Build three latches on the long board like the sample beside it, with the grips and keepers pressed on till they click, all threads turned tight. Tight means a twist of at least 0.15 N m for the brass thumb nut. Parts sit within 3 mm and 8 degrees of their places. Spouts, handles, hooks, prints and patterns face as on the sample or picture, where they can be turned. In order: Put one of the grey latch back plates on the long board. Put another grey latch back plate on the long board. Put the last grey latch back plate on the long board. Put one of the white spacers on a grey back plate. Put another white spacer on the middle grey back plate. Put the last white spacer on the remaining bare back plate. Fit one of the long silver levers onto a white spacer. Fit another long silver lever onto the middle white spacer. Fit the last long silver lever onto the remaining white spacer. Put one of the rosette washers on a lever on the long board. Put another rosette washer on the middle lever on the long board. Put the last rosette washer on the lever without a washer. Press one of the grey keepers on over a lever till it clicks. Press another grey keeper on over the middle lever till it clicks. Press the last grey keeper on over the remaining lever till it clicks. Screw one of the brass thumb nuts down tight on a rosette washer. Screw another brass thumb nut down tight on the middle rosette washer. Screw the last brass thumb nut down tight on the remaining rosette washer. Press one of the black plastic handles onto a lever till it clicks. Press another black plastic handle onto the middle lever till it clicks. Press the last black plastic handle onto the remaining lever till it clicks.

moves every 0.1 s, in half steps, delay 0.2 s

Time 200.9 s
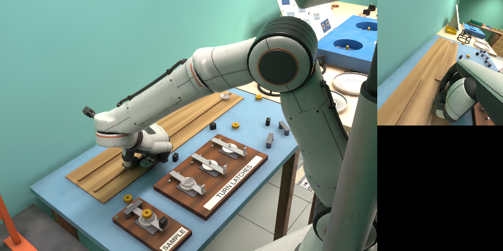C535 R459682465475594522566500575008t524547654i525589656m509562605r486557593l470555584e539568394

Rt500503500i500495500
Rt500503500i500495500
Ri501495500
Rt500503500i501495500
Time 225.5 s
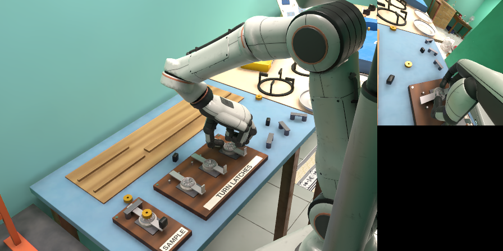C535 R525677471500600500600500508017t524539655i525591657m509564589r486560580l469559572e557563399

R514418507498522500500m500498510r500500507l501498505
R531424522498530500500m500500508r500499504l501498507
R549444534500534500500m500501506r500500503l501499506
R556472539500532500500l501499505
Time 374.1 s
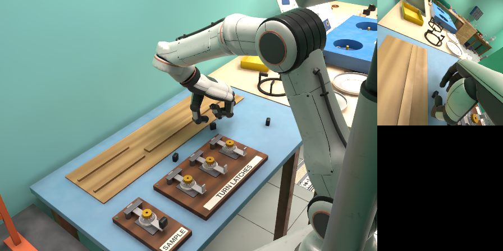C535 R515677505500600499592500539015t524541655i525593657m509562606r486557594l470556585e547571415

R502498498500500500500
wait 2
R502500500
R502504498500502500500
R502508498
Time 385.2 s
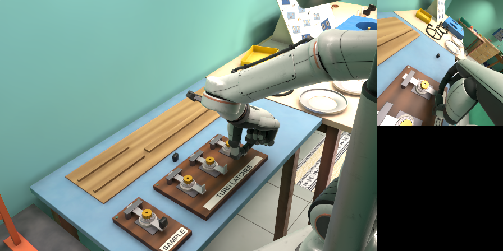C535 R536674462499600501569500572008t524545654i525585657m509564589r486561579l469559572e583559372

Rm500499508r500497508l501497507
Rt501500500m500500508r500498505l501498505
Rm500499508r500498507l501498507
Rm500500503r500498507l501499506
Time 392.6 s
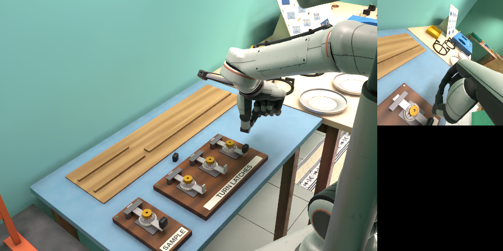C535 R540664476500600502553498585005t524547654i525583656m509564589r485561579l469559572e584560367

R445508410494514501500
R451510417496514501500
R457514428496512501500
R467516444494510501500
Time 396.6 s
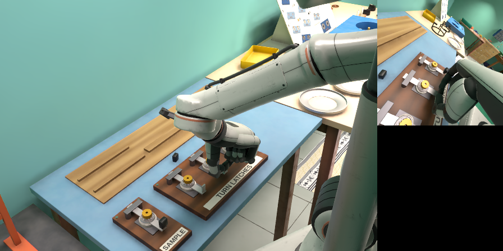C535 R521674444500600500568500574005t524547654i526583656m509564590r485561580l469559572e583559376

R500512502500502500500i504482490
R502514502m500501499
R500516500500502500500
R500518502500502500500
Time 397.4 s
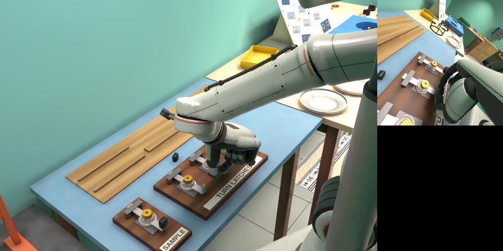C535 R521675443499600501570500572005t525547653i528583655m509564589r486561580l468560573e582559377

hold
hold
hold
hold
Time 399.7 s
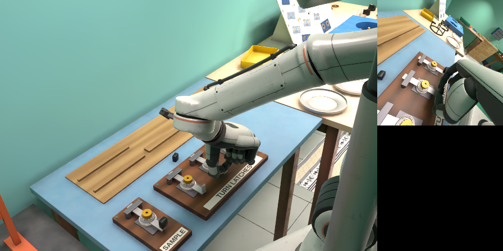C535 R521675444500600501570500572007t524546654i528584657m509564589r486561580l468560573e582559376

Rt500495500i498506500m500499507r500499502l501497504
Rt500498500i497504500m500497510r501497509l501496506
Rt500501501m500498510r500499506l501498507
Ri498500500m500500508r500499504
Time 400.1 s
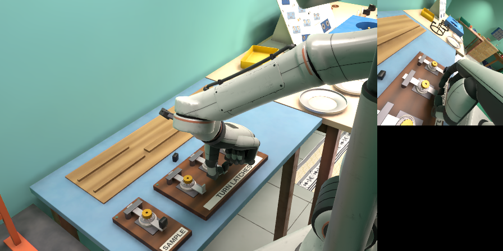C535 R521675444500600500569500572014t524541654i527591657m509563594r486559582l469557575e582559377

Rr500500503
Rm499500503r500500503l501500502
Rr500500503l501500502
R502498500m500500501r500500503l501500503
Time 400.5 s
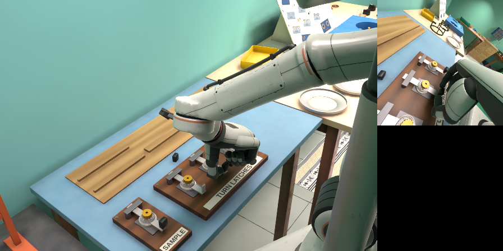C535 R521675444500600500569500572013t524542655i525591657m509562604r486558589l469556581e582559377

R502488500
R498476502r500499502
R484462512498496500500
R466454524498490500500t500498500i500501500
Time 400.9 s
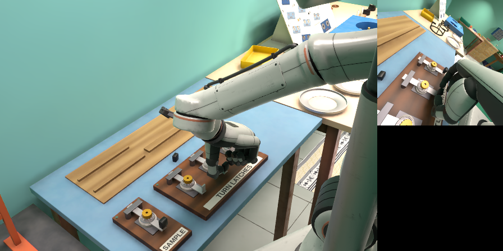C535 R521673444500600500569500572013t524542655i525591657m509561605r486558593l470556584e583559376

R445464539500486500500
R425482550500482500500
R416498556500480500500
R416504556500480500500
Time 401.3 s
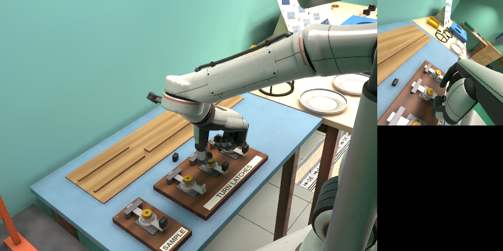C535 R511665450500600500563500577015t524541655i525592657m509562605r486557594l470556584e580559377

R420516555500480502500
R423528552500480502500
R439542540500484502500
R463550525503488503500
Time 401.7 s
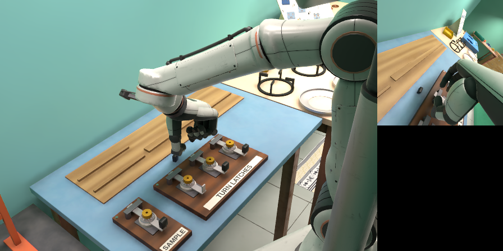C535 R493668462501600498551501586015t524540655i525592657m509562605r486557594l470556584e565559386

R482542512503492503500
R495528503
R502514500501498504500
hold
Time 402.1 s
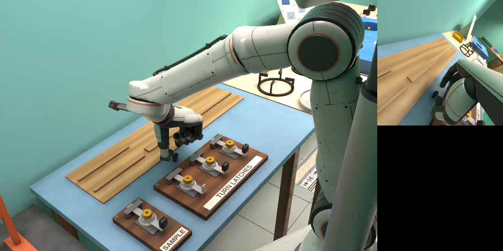C535 R485677467501600498544501590015t524540655i525592657m509562605r486557594l470556584e555562392

hold
R502500500
hold
R502500500502498500500
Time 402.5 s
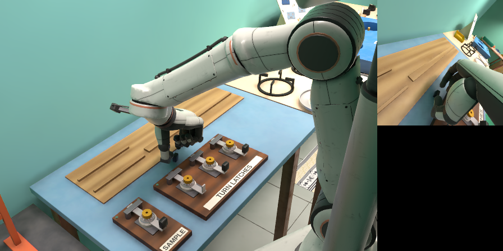C535 R485678466500600499544501590015t524540655i525592657m509562605r486557594l470556584e555562392

R504502499
R504506499502498500500
R504508499
R502508500
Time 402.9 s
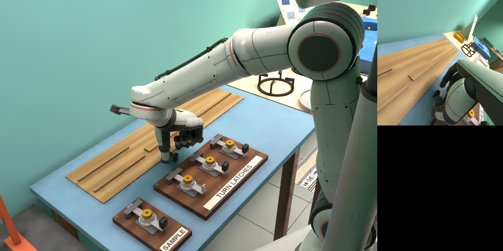C535 R486679466500600500543500590015t524540655i525592657m509562605r486557594l470556584e555562392

R502508500
R502510500
R502510500
R502508500
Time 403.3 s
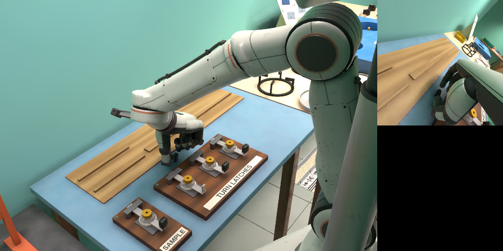C535 R486681466500600500542500591015t524540655i525592657m509562605r486557594l470556584e554562392

R502508500
R502508500
R502508500
R502506500
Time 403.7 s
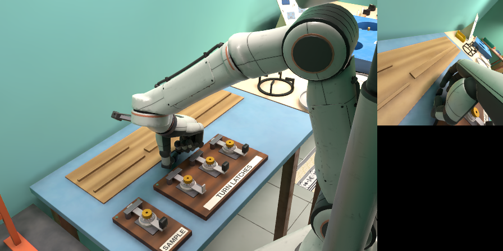C535 R486683466500600500542500591015t524540655i525592657m509562605r486557594l470556584e553562392

hold
hold
Rt500504500i500498500
Rt500506500i500495500
Ri500495500
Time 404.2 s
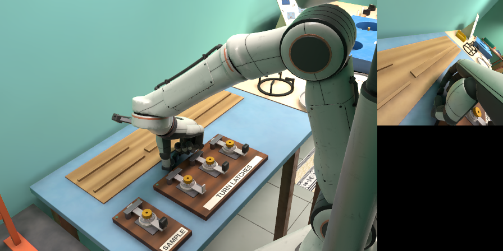C535 R486684466500600500542500591015t524540655i525592657m509562605r486557594l470556584e552563393

Ri501495500
Rt500502500i501495500
Ri501495500
Rt500499499i500499499
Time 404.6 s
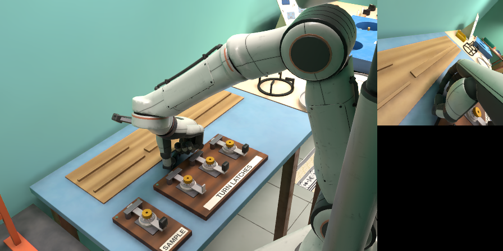C535 R486684466500600500542500591007t524546655i525587657m509562605r486557594l470556584e552563393

Rt500502498i500497498m500500498r500500498l500500498
Rt501506497i501495497m500499495r500500496l501500496
Ri501494497r500500496
Rt501507497i501493497m500500495r500500496l501501496
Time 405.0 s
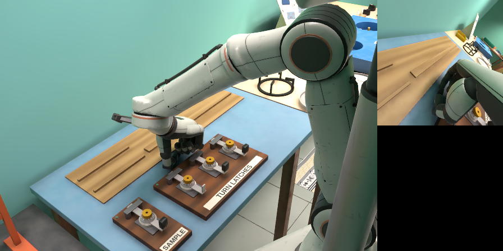C535 R486684466500600500542500591006t524546654i525584657m509562605r486557593l470556584e552563393

Rt501507498m500500495r500500496l501501496
Rm500500496r500501496
Rm500500496r499501496l500501497
Rm500500496r499501496l500501497
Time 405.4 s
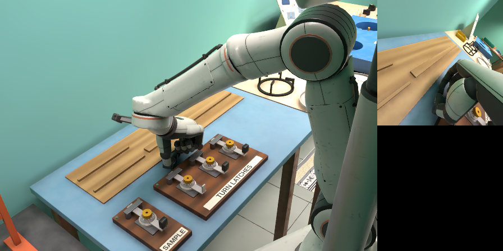C535 R486684466500600500542500591004t525547654i526583656m509561598r486557587l470557578e552563393

Rm500500496r499501496l500501497
R502494500m500501497l500501497
R502486500
R503466497500502500500m500502498r500502498l500501499
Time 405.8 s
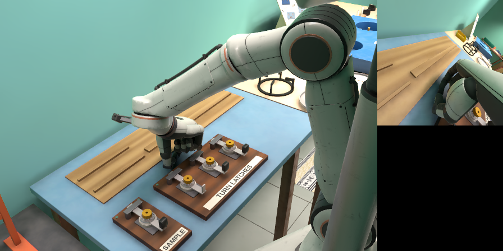C535 R486684466500600500542500591004t525547654i525584656m509561592r486558582l470558574e552563393

R506448490500506500500
R515434474500510500500
R523430456500512500500m500501499r499502499
R531444438500512500500
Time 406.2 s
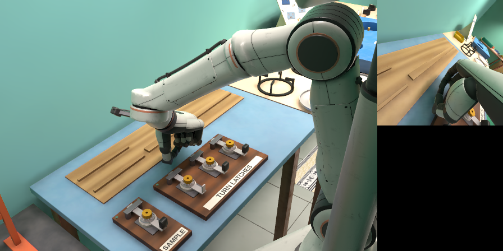C535 R486678466500600500544500590005t525547654i525584656m509563590r486560580l469559573e555562391

R538464424498514500500
R541482417498516498500
R542492415498516498500
R542500415498516498500
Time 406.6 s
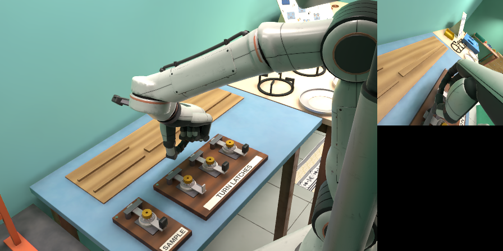C535 R492666453499600501552500585005t525547654i525584656m509564589r485561579l469560572e566559384

R543506417498516498500
R537510428496514499500
R532512440496512499500
R519514459498508498500
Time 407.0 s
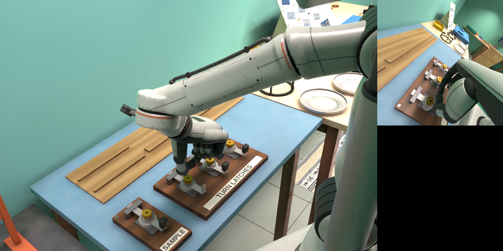C535 R501665435499600502562499578005t525547654i525584656m509564589r485561579l469560572e576559380

R512516479497504497500
R506510492
hold
R502500500
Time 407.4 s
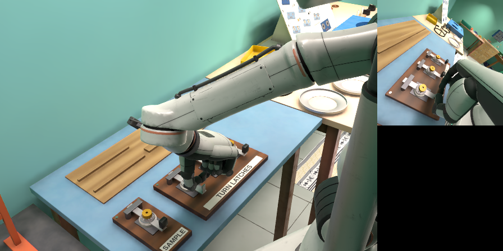C535 R505668426500600501567499574005t525548654i525584656m509564589r485561579l469560572e578559379

hold
hold
hold
R502500502
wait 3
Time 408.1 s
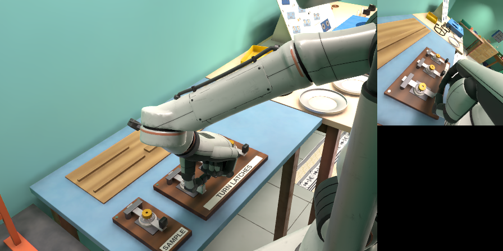C535 R506669425500600500567500574005t525548654i525584656m509564589r485561579l469560572e578559379

R502502500
R502506500
R502508502500498500500
R502506502
hold
R500502500
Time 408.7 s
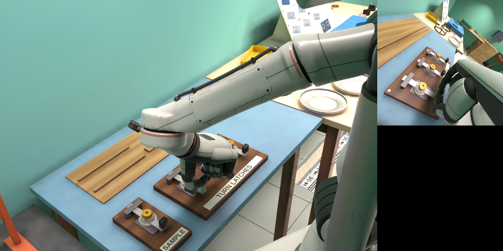C535 R506670425500600500567500575005t525548654i525584656m509564589r485561579l469560572e578559379

R500502500
R502504500
R502504502
R502504502
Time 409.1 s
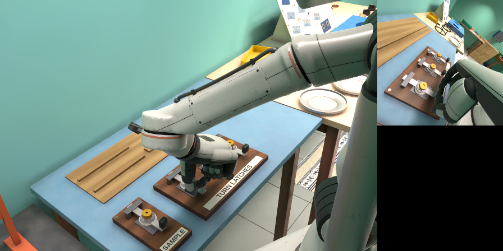C535 R506671425500600500566500575005t525548654i525584656m509564589r485561579l469560572e577559380

R500504502
R502508502
R502510502
R502510502
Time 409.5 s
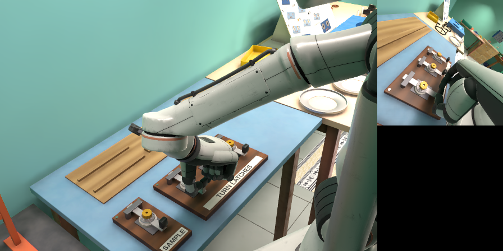C535 R506672425500600500566500575005t525547654i525584656m509564589r485561579l469560572e577559380

R502510502
R502510502
R502506502
R502498502
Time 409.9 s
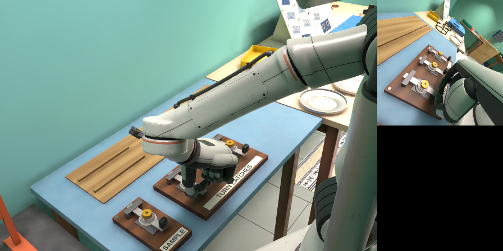C535 R506674425500600500566500575005t525547654i525583656m509564589r485561579l469560572e576559380

hold
R502500502
hold
hold
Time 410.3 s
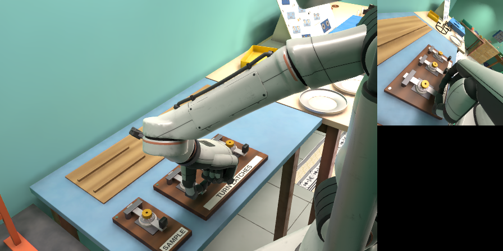C535 R506674426500600500566500575005t525547654i525583656m509564589r485561579l469560572e576559380

hold
Rt500508497i501492496m500500501
Rt501514494i503487493m500499502r500500501l501499501
R502502502t502518492i504483491m500499501
R502506502i503483491
R502508502500502502500i502483491r500501499l500500499
R502510502m500501499
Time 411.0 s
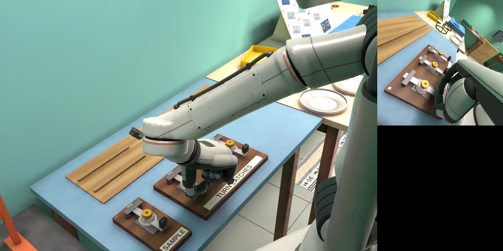C535 R506674425500600500566499575004t524548654i527583656m509563590r485561580l469559573e575559380

R504512499498502500500l500501499
R502516502498502498500
R500518502
R500522502498502500500
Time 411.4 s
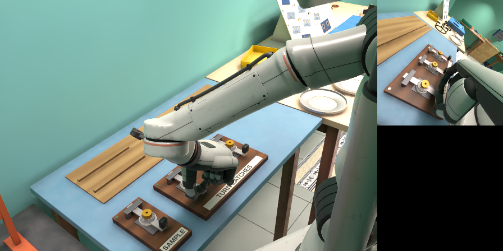C535 R506675425500600501567500574005t524547654i528583656m509564589r486561580l468559572e575559380

R500500502500500500500
R502498502
hold
hold
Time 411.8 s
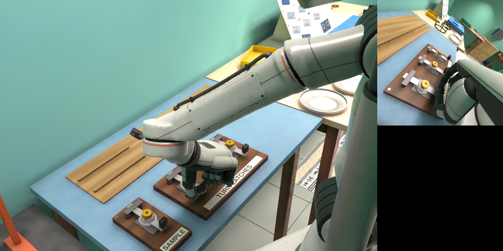C535 R506675426500600501568499574005t523548653i528583656m509564589r486561579l468560572e575559380

hold
hold
R502500502500500500500
hold
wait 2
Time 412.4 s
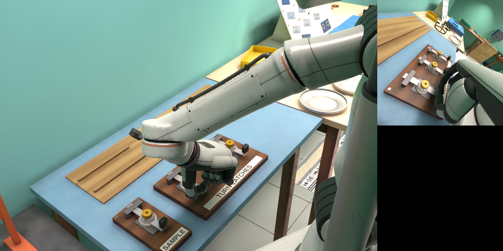C535 R506675426500600502567499574005t523548654i528583657m509564589r486561579l468560572e575559380

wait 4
Rt503516493i502484491
Rt501507497i500492496
R502500502498502500500t499500500i499500500
R500502502496502501500t499499500i499501500
R502502502t500499500i500502500
Rt500498500i500503500
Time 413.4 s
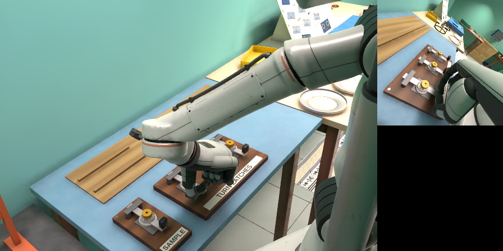C535 R506675426500600501568499573006t523546654i527583657m509564589r486561579l468560572e575559380

Rt501497500i500504500
Rt501495501i499506500m500498507r500497504l501498505
Ri498505500m500497510r500498504l501498504
Rt501499501m500498511r500497509l501499506
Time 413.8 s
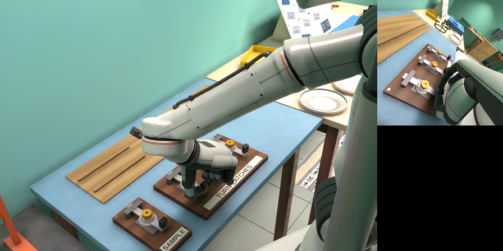C535 R506675426500600500568500573010t523544654i527586657m509564589r486561579l468560572e575559380

Rt500502500i498501500m500500508r500499506l500499503
Rt500502500i499500500m500501505l501497505
Rm500500503r500500503l501498504
Rr500500503l501499504
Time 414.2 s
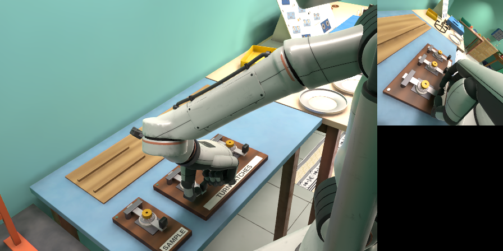C535 R506675426500600500568500573014t524541655i525591657m509561602r486558588l469557579e575559380

R500498500r500500503
R502490500r500500502l501500502
R502478500r500499502
R502454502
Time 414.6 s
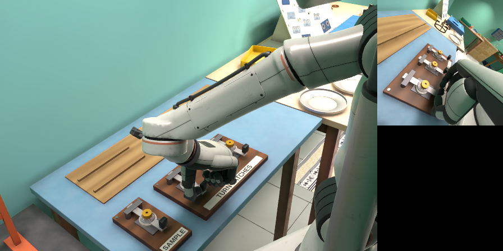C535 R506675426500600500568500573013t524542655i525591657m509561605r486558592l469555583e575559380

R502426502t500499500i500501500
R506408499t499493500i499507500
R509402494t499492500i499508500
R521406483498500500500
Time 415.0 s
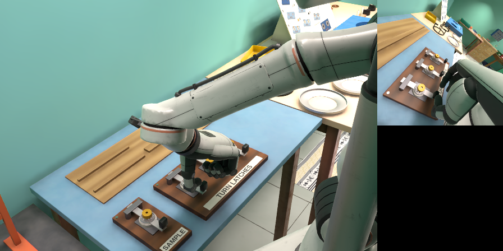C535 R506665426500600500568500573013t524542655i525592657m509561605r486557594l470555585e580559379

R537420471
R547448463
R550480460
R542502468
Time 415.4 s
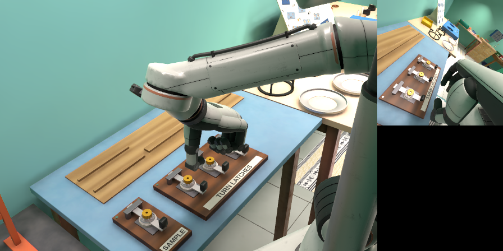C535 R510645422499600499568501573025t523534655i524599657m509561605r486557594l470555585e592560377

R528508479
R514506491
R505504497
hold
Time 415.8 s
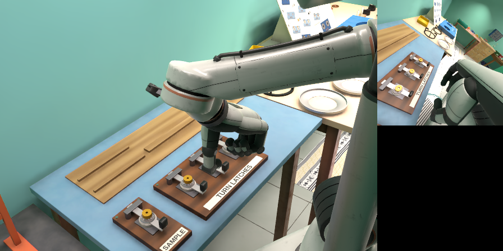C535 R519643415499600500568501573025t523534655i524599657m509561605r486557594l470555585e602563377

hold
hold
hold
hold
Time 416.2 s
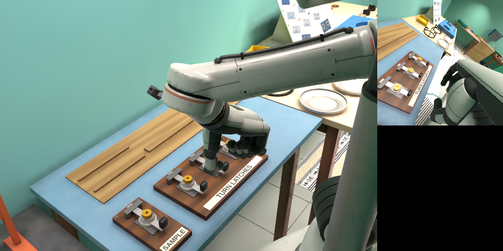C535 R519644415500600500568501573025t523534655i524599657m509561605r486557594l470555585e602563377

hold
hold
hold
hold
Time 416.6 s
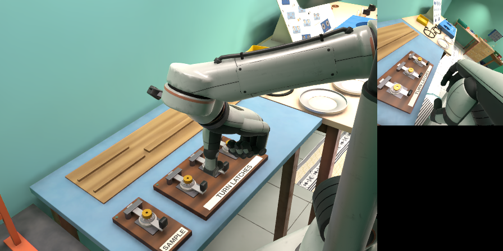C535 R519644415500600499568501573025t523534655i524599657m509561605r486557594l470555585e602563377

hold
hold
hold
hold
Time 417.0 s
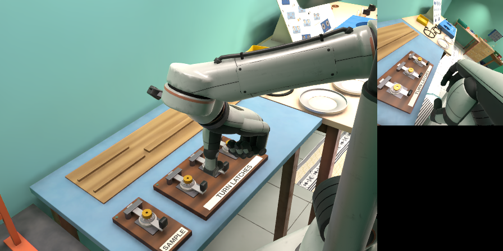C535 R519644415500600499568501573025t523534655i524599657m509561605r486557594l470555585e602563377

done
